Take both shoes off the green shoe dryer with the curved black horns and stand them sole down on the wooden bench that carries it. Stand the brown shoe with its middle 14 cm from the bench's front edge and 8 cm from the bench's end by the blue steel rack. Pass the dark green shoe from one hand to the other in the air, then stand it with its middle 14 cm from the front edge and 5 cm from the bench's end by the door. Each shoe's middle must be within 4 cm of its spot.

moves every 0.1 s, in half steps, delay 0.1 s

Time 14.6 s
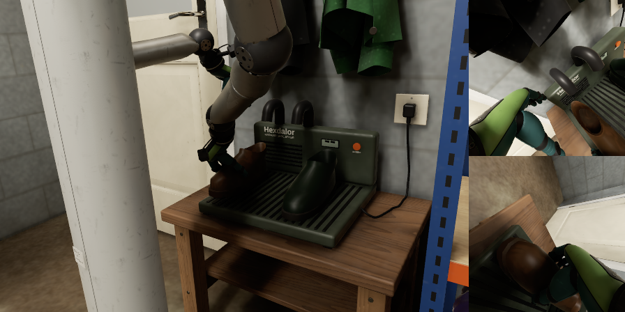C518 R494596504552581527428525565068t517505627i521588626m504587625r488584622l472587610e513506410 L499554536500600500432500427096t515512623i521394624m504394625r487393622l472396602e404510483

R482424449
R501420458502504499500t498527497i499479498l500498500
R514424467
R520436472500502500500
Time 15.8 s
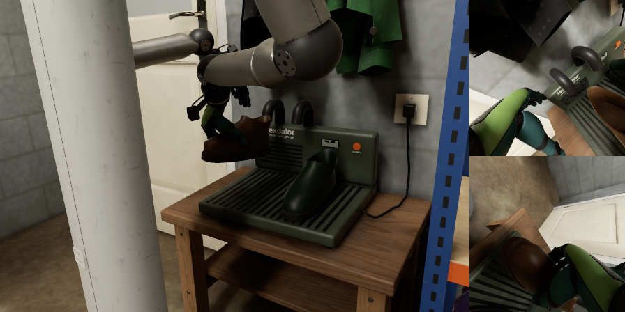C518 R495568488554580525431525568063t516506625i521584625m504583625r487580622l472582609e526507389 L499554536500600500432500427096t515512623i521394624m504394625r487393622l472396602e404510483

R525496485502504499500
R542494472502508499500
R556494460500510500500
R568494453500508500500
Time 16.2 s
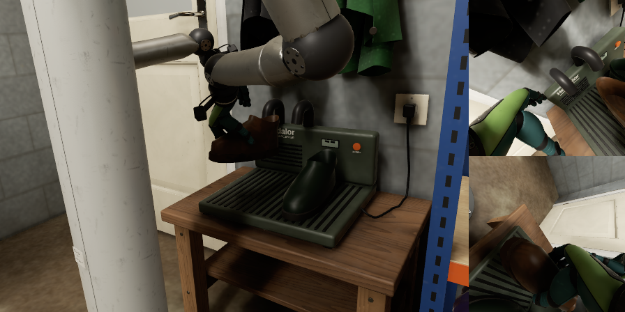C518 R502567484555580524433525570062t515506625i521584625m504583625r487580622l472582609e529506385 L499554536500600500432500427096t515512623i521394624m504394625r487393622l472396602e404510483

R577494449502508499500
R583496445502506499500
R582498443
R582500443
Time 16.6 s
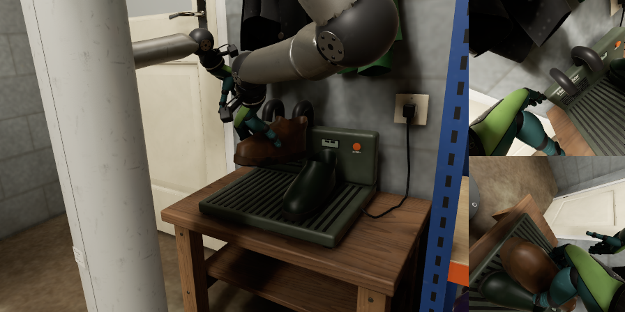C518 R519566472556580522437524574062t515506625i521584625m504583625r487580622l472582609e538501372 L499554536500600500432500427096t515512623i521394624m504394625r487393622l472396602e404510483

R582502443
R583502445
R585504445
R583510447
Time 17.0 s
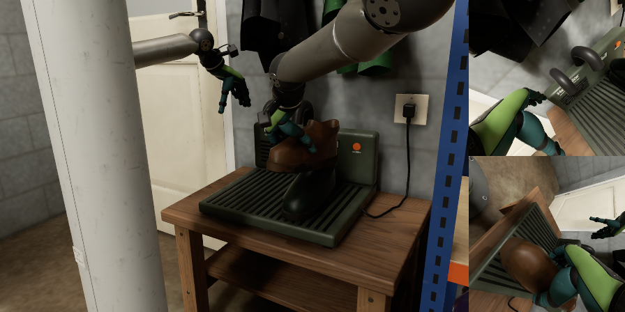C518 R537567460556580522437524573062t515506625i521584625m504583625r487580622l472582609e547491360 L499554535500600500432500427096t515512623i521394624m504394625r487393622l472396602e404510483

R581514448t498528497r501495500
R578526450
R575542453499502498500
R568558459
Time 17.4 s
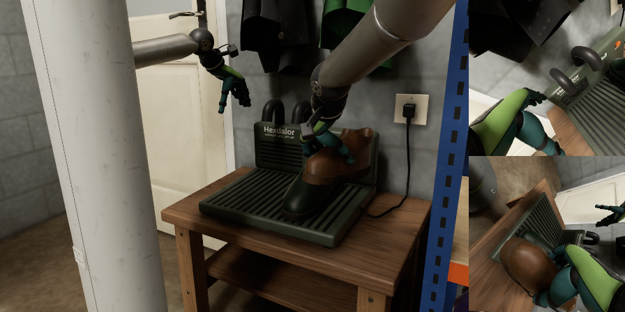C518 R554572448556580522437524574062t515506625i521583625m504583625r488580622l472582609e554482352 L499554535500600500432500427096t515512623i521394624m504394625r487393622l472396602e404510483

R561568463
R553578472
R543584484
R530584496
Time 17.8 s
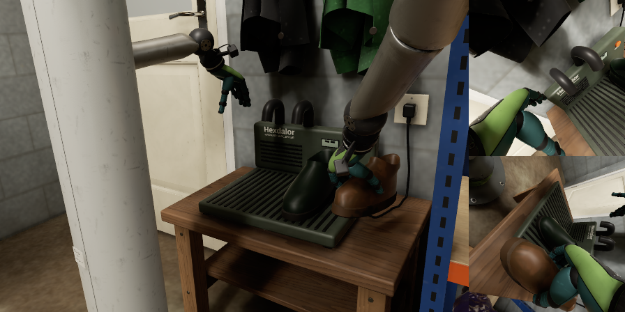C518 R567588441556580521438525574062t515506625i521583625m504583625r488580622l472582609e554482355 L499554535500600500432500427096t515512623i521394624m504394625r487393622l472396602e404510483

R521582503
R512574505
R506560507
R503546505
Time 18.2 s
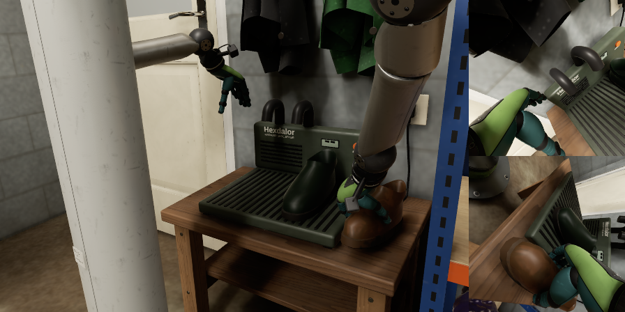C518 R571605441556580521438525574062t515506625i521583625m504583625r488580622l472582609e551489368 L499554535500600500432500427096t515512623i521394624m504394625r487393622l472396602e404510483

R503534503t498527497i499482498m501494500r500496500
R501524502t499513500i500492500m500497500r500498500
Rt501500500i500501500m500501500r500500501
R499504498498498501500t501500500i501502500r500501500l500501500
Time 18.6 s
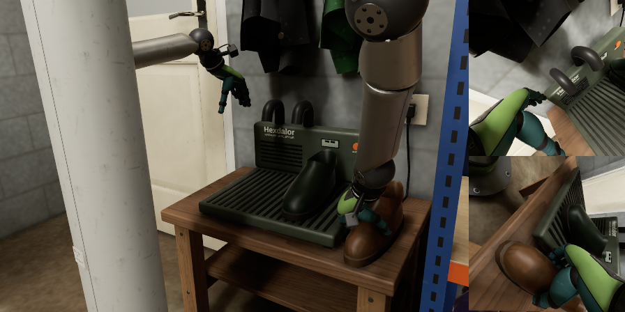C518 R572612442557579521438524574063t514504625i521582625m504582625r488580622l472582609e547494375 L499554535500600500432500427096t515512623i521394624m504394625r487393622l472396602e404510483

Rt500500501i500503500m500503500r500502500l500502500
Rt500500501i500503500m500503500r500502500l500503500
Rt500500501i500504500m500504500r500503500l500503500
Rt501493500i500512500m500515500r500515499l501509498
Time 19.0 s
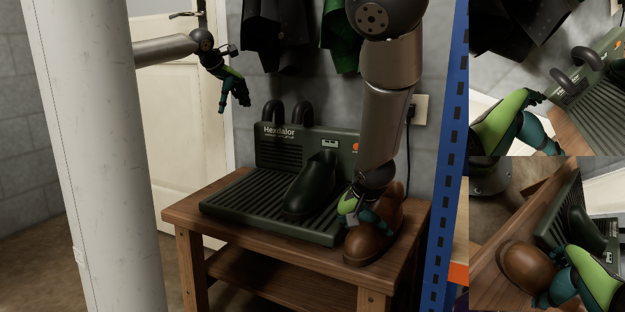C518 R572612442556580521437525574070t514500625i521586625m504585625r488583622l472585609e548494376 L499554535500600500432500427096t515512623i521394624m504394625r487393622l472396602e404510483

Rt501487497i500520498m500520499r500523498l500514495
Rt501486496i500520497m501523498r500522499l500515495
R493502504t500493498i500514496m501526496r500511500l500510496
Ri500509497m501526496
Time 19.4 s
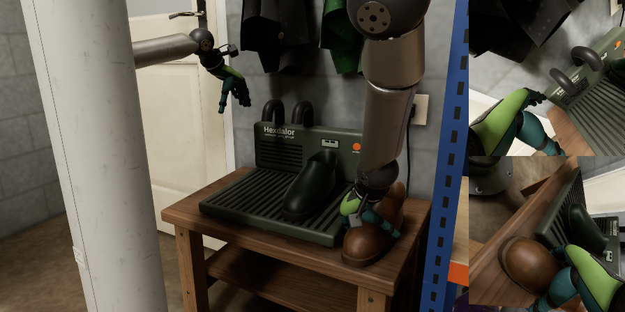C518 R573612441557580521438525574096t515488623i521605624m504595626r488607621l472599605e548493376 L499554535500600500432500427096t515512623i521394624m504394625r487393622l472396602e404510483

Rm501526495l500504498
Ri500502499m501524494
Ri500497501m501523492
Ri500495502
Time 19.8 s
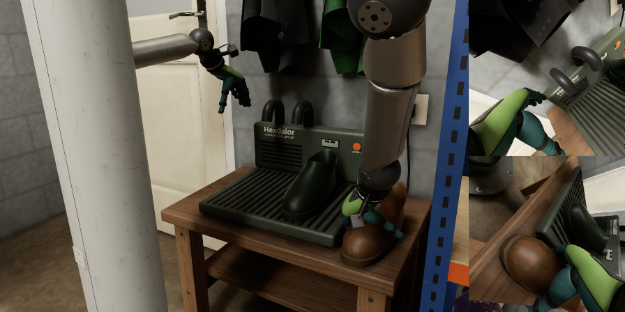C518 R574612441557580521438525574096t515487623i521611622m504603627r488607622l472604602e548493376 L499554535500600500432500427096t515512623i521394624m504394625r487393622l472396602e404510483

Ri500496502m501522492
R481502513501498502500m502522491
Ri500496501
Ri500496501m502523491
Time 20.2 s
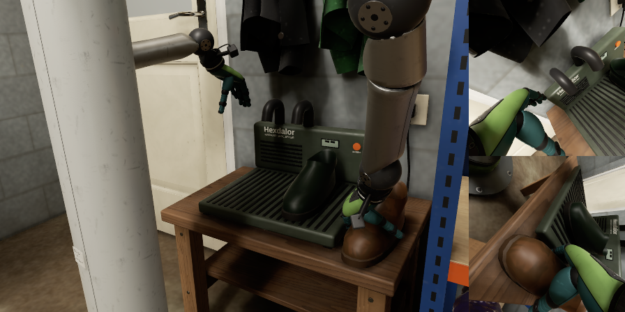C518 R574612440557580521438525574096t515487623i521608623m504604627r488607622l472605602e548493376 L499554535500600500432500427096t515512623i521394624m504394625r487393622l472396602e404510483

hold
hold
Ri500497501m501523491
hold
hold
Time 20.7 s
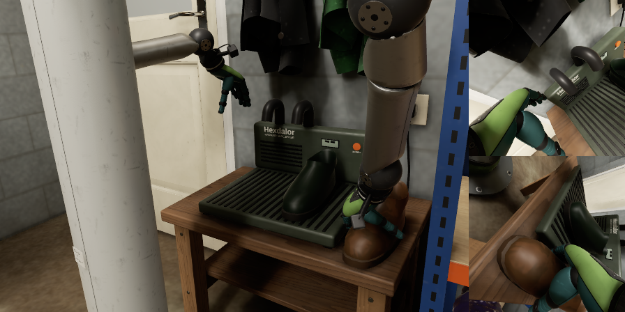C518 R574612440557580520438525575096t515487623i521606624m504605626r488607622l472605602e548493376 L499554535500600500432500427096t515512623i521394624m504394625r487393622l472396602e404510483

Ri499497501m501524491
hold
Ri499496501m501524490
Ri499495501
Ri500494502
Ri500492502
Ri500491502
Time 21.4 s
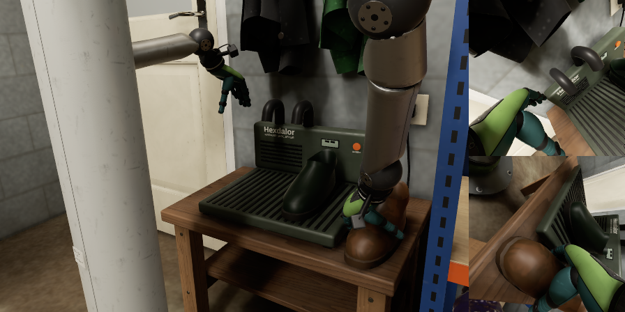C518 R574612440557580520438525575096t515487623i521603624m504606625r488607622l472605602e548493376 L499554535500600500432500427096t515512623i521394624m504394625r487393622l472396602e404510483

Ri499493502m502524491
Ri499493502
Ri499493502m502523491
Ri499496501
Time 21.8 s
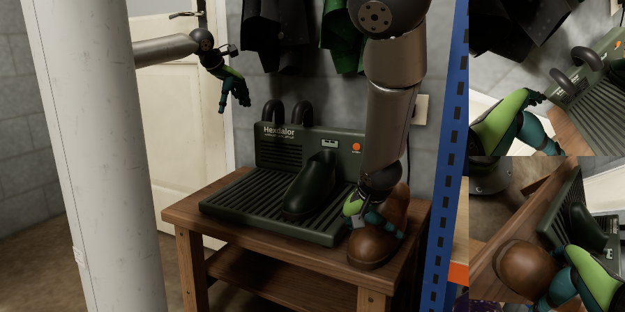C518 R574612440557580520438525575096t515487623i521598626m504607625r488607622l472605602e548493376 L499554535500600500432500427096t515512623i521394624m504394625r487393622l472396602e404510483

hold
Ri500499500
Rm502522491
Rt500501501i500500499
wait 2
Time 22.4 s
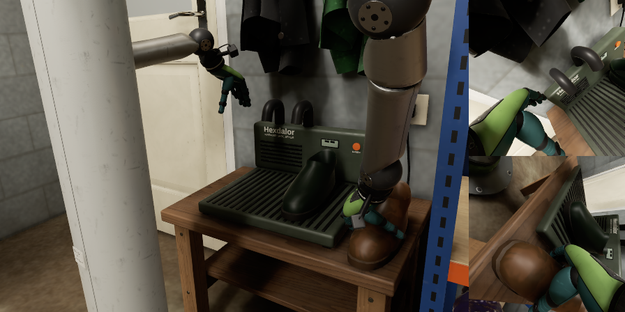C518 R574612440557580520438525575096t515486622i521598626m504607625r488607622l472605602e548493376 L499554535500600500432500427096t515512623i521394624m504394625r487393622l472396602e404510483

Rt500504501i500497501
Rm502521492
Rt501505502i500495502m502520492
Rt501505502
Rt501506502i500497501
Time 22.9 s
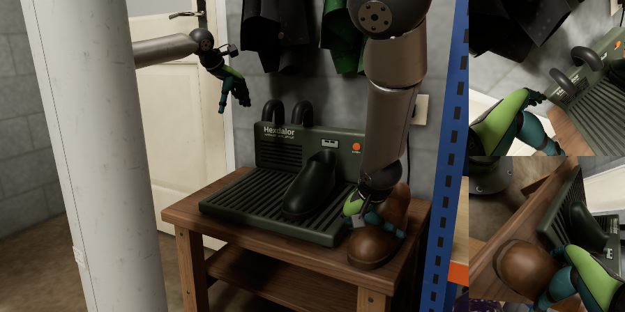C518 R575612440557580520438525575096t515486622i521598626m504607625r488607622l472605602e548493376 L499554535500600500432500427096t515512623i521394624m504394625r487393622l472396602e404510483

Rt501505502i500498500m501520492
Ri500499500
Ri500500499m501519493
hold
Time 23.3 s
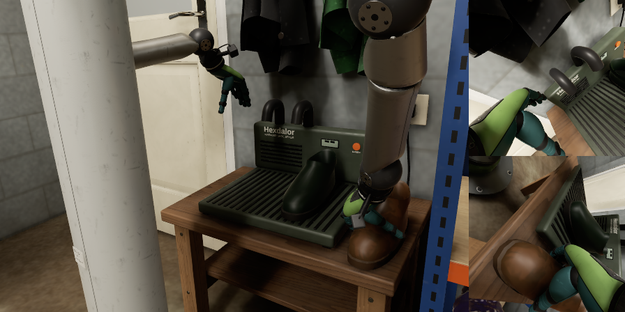C518 R575612440557580520438525575096t515489623i521598626m504607625r488607622l472605602e548493376 L499554535500600500432500427096t515512623i521394624m504394625r487393622l472396602e404510483

Ri500499500
Ri500500501
Rt501501500i500499501m501518493
Rt501500500i501500500
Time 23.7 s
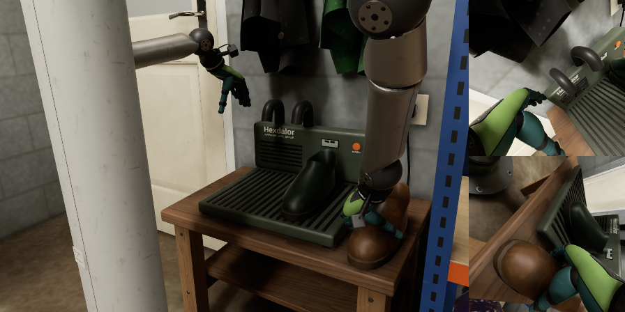C518 R575612440557580520438525575096t515490624i521599626m504607625r488607622l472605602e548493376 L499554535500600500432500427096t515512623i521394624m504394625r487393622l472396602e404510483

Ri500505499
Rt500498499i500507498
Ri500507498
Rt500498499
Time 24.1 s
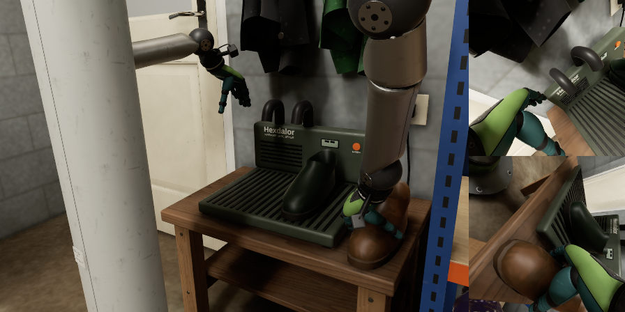C518 R574612440557580520438525575096t516490623i521604625m504607625r488607622l472605602e548493376 L499554535500600500432500427096t515512623i521394624m504394625r487393622l472396602e404510483

hold
hold
hold
hold
Rm501518494
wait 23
Rm500519493
hold
hold
Rm501519493
hold
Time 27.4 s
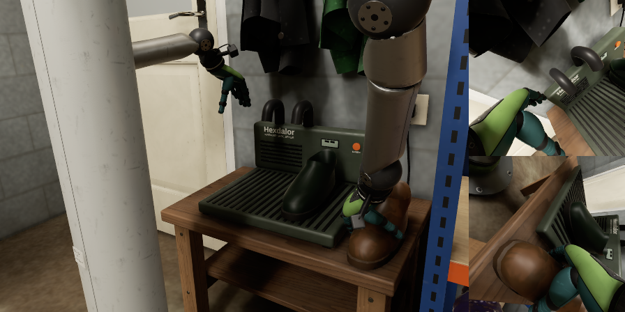C518 R574612440557580520438525575096t515488623i521606624m504606626r488607622l472605602e548493376 L499554535500600500432500427096t515512623i521394624m504394625r487393622l472396602e404510483

hold
hold
hold
hold
hold
hold
Rm502519493
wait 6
R488482501
R493460487
R488442478
R480428478498498499500m500501499
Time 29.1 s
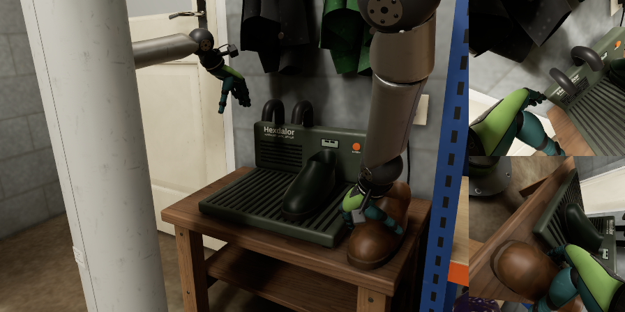C518 R574608439556580521437524574096t515488623i521606624m505619621r488607622l472605602e551490371 L499554536500600500432500427096t515512623i521394624m504394625r487393622l472396602e404510483

R466416488494500493500m499487505 L500500500
R452412500491500488500m499484506
R442418515489500482500m499487504
R438430531490500484500m499493502
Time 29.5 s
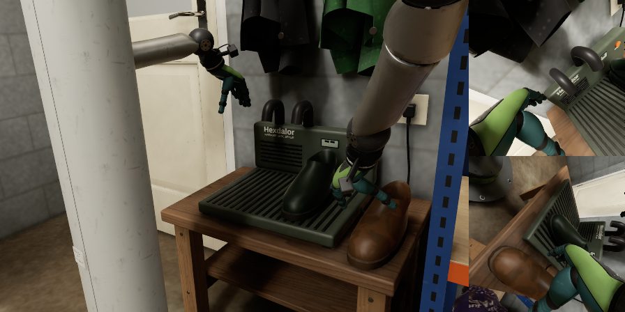C518 R566590437560578518438530573096t515488623i521606624m505613623r488607622l472605602e551485353 L499554536500600500432500427096t515512623i521394624m504394625r487393622l472396602e404510483

R436448554493496496500 L500500500
R441464574496492507500
R450476586499490519500
R456482592499486529500
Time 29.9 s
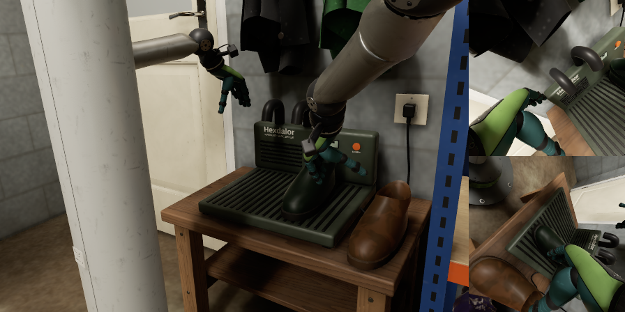C518 R553578448562576516438537569096t515488623i521606624m504606625r488607622l472605602e549488355 L499554536500600500432500427096t515512623i521394624m504394625r487393622l472396602e404510483

R467488594500486533500
R475492587502486532500
R483494575502488531500
R492494562503492526500
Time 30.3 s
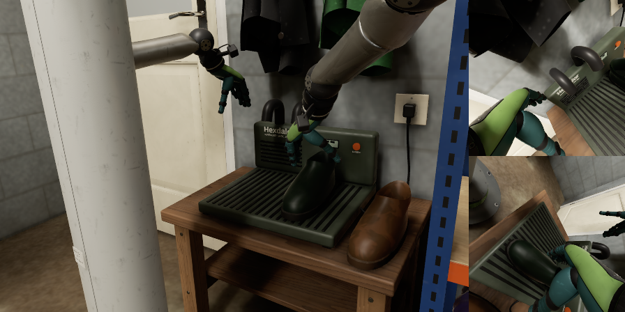C518 R545576468542588522424521562096t516488623i521606624m504606625r488607622l472605602e556485374 L499554536500600500432500427096t515512623i521394624m504394625r487393622l472396602e404510483

R495496545503494520500
R496498530502496514500
R496500516502498508500
hold
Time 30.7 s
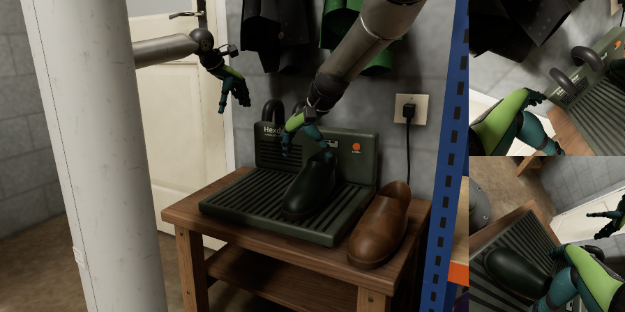C518 R543575478528593525419508558096t516488623i521606624m504606625r488607622l472605602e558482385 L499554536500600500432500427096t515512623i521394624m504394625r487393622l472396602e404510483

hold
R500500500
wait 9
R503518505
R509538512
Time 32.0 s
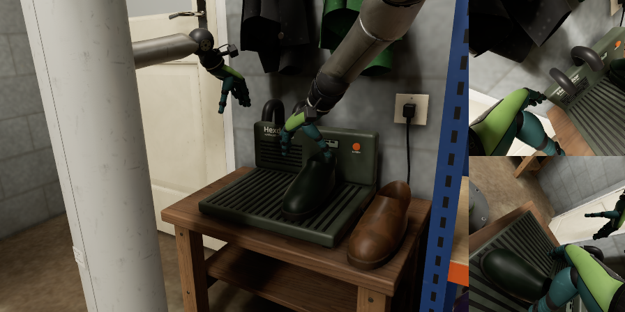C518 R543575479526593525419507558096t516488623i521606624m504606625r488607622l472605602e558483385 L499554536500600500432500427096t515512623i521394624m504394625r487393622l472396602e404510483

R513558519
R517570525
R515572525
R514564523500500500500
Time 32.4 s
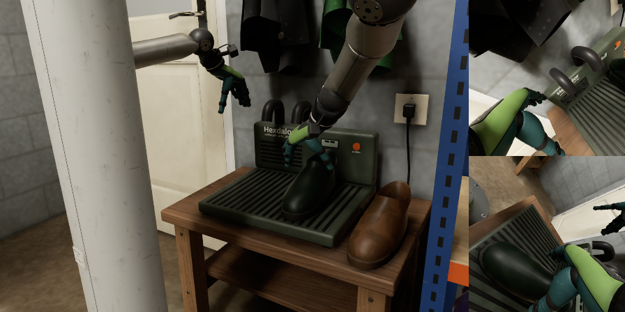C518 R546587483526593525419507558096t516488623i521606624m504606625r488607622l472605602e550490392 L499554536500600500432500427096t515512623i521394624m504394625r487393622l472396602e404510483

R510550516
R507534511
R505518505
hold
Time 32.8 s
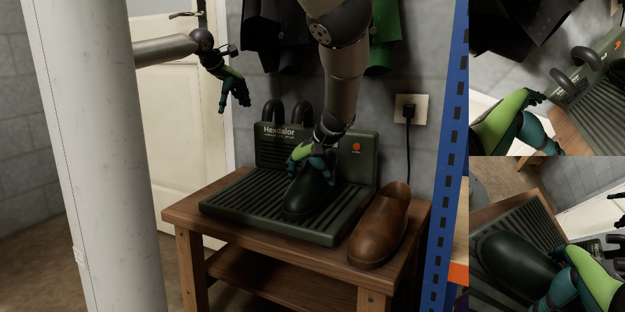C518 R548598486526593525419507558096t516488623i521606624m504606625r488607622l472605602e539496403 L499554536500600500432500427096t515512623i521394624m504394625r487393622l472396602e404510483

hold
R500500500t499509502i500493501m500497500r500497500l500498501
Rt499511502i500491501m500495500r500495500l500496502
Rt500510501i500492501m500495500
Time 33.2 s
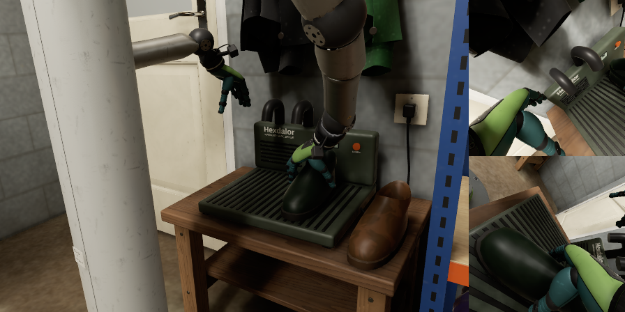C518 R548599487526593525419507558096t515489623i521605624m504606625r488606622l472604602e539496403 L499554536500600500432500427096t515512623i521394624m504394625r487393622l472396602e404510483

Rt500502500i500494500m500495500r500496500
Ri500494500m500495500r500496500
Rm500495500r500496500
Ri500500501m500495500r500496500l500503498
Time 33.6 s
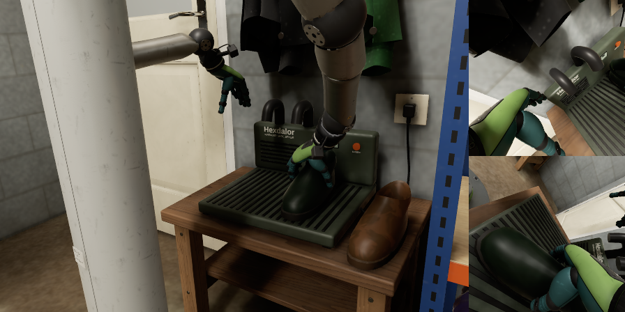C518 R548599487526593525419507558087t515495624i521595625m504599625r488600622l472601604e539496404 L499554536500600500432500427096t515512623i521394624m504394625r487393622l472396602e404510483

Ri500501500m500495500r500496500
Rm500495500r500496500
Ri500501500m500495500r500496500
Rt500504501i500499500m500499500r500495500l500495503
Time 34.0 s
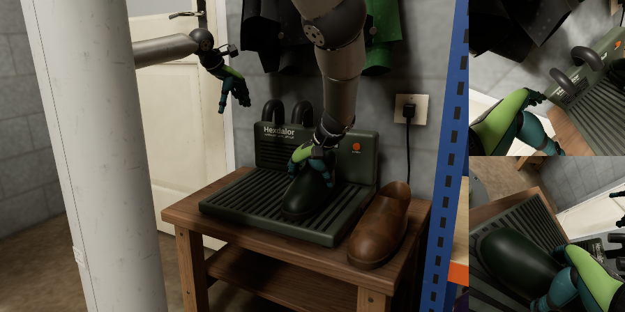C518 R548599487526593525419507558084t515495624i521595625m504593625r488595622l472604602e539496404 L499554536500600500432500427096t515512623i521394624m504394625r487393622l472396602e404510483

Rt500517502i500492501m500497500r500495500l501487507
Rt501531501i500485501m500493500
Rt502540498i500480500m500489499r500496500l500502499
Rr500495500l500498501
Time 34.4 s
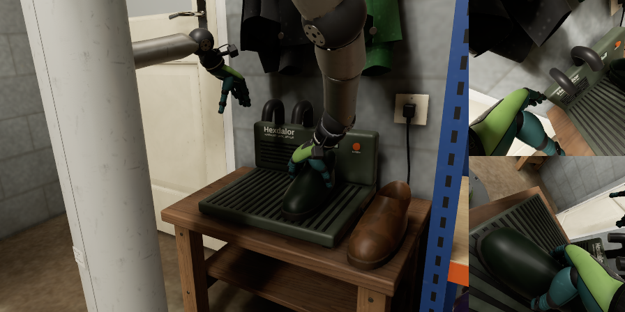C518 R548599487527593525419507558079t515499625i521593626m504593625r488591622l473592608e539496403 L499554536500600500432500427096t515512623i521394624m504394625r487393622l472396602e404510483

Ri499480500m500489499r500494500l500498501
Rt502533497r500494500l500498501
Rr500494500l500498501
Rr500494500l500498501
R498498501t502532496i500481499m501489499r500494500l500498501 L499500498
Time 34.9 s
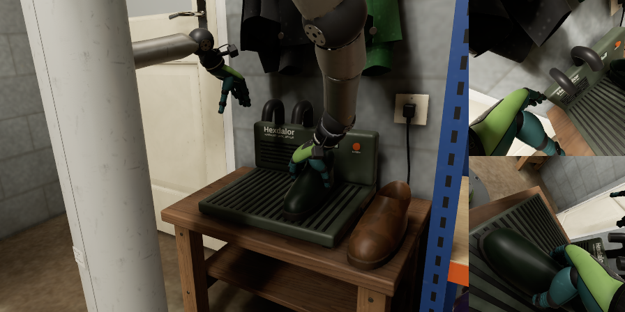C518 R548599487527593525419508558069t515505625i521589626m504589625r488587622l472592608e539496403 L499554536500600500432500427096t515512623i521394624m504394625r487393622l472396602e404510483

R497492495t502533495i500481498l500498501 L494502485504506501500
R494486485i500480498m500488498r500494499 L486504469509512502500
R490480478 L477506452511518503500
R485474475500498500500r500494499l500499500e537482459 L473508439514524505500
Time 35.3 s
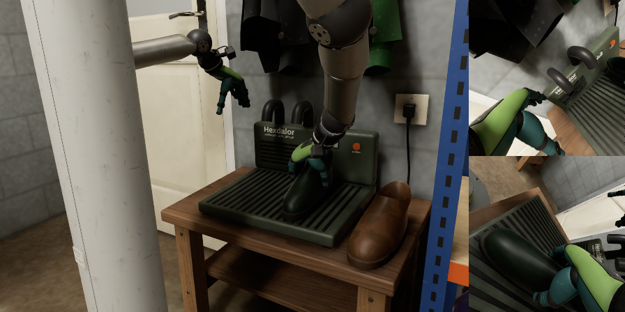C518 R547598485527593525419508558063t516508625i521587626m504586625r488585622l472589609e541496401 L497555532499600503429502430096t515512623i521394624m504394625r487393622l472396602e401511481

R479464475e543476460 L471510431518528504500
R476458473t500530495r500494500e543472458 L470514425518530504500
R470456473t499530495r500494500l500499500e542470462 L472514425518530506500
R464454474e539468469 L476514426520530505500
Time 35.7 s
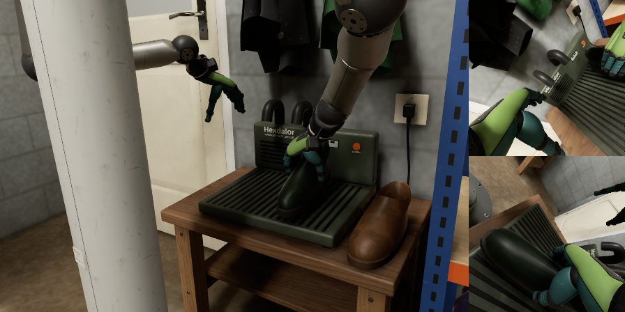C518 R543591480527593525419508558061t516509625i521586626m504585625r488583621l472588609e549491391 L491557518499599516416507446096t515512623i521394624m504394625r487393622l472396602e388510476

R460452482e533470475 L477514428519530503500
R455452487m501491499r500494500l500499500 L479516429518530504500
R452456500 L482518430518530506500
R449464509 L484516430520530505500
